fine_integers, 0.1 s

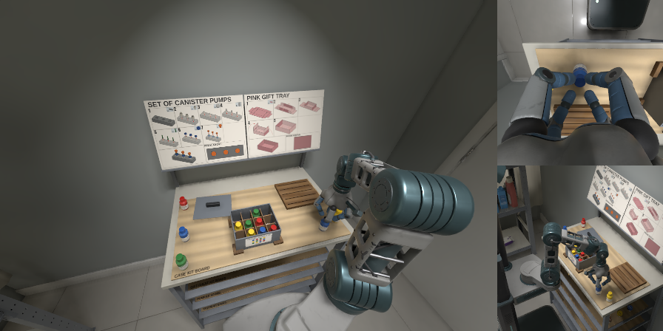R 377 -288 109, 0 0 -100, 70 72 0, 30, tips 0 -24 157, 25 0 157, 0 25 157, -25 0 157. Base. Camera 25 143 704, 78 -18 -60, -22 -97 0
37701,-28777,10947,-11808,-29109,39,2991,0,-2420,15716,2470,0,15743,0,2470,15742,-2483,0,15741,0,0,0

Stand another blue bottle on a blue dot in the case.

37702,-28786,9338,-11823,-29122,46,3015,0,-2381,15721,2499,0,15751,0,2457,15750,-2493,0,15737,4,2,3
